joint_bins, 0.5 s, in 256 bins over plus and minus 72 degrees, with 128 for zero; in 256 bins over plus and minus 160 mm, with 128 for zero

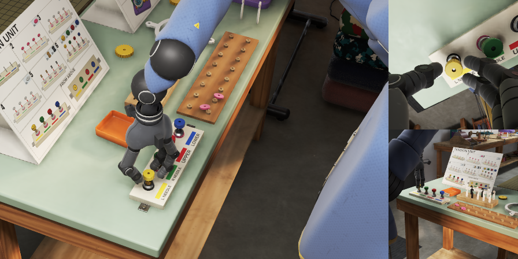R joints 132 -6 -114 111 -49 29 -41, 536 239 933, 0 0 -100, -36 -93 0, 31, tips 0 -28 176, 15 25 178, -15 26 178. Torso joints 544. Base. Camera -86 1071 2071, 37 -62 -69, -82 -56 6

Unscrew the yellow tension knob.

119 131 137 127 113 124 218 51 128 128 128 128 128 128 128 128 128 128 128 128 128
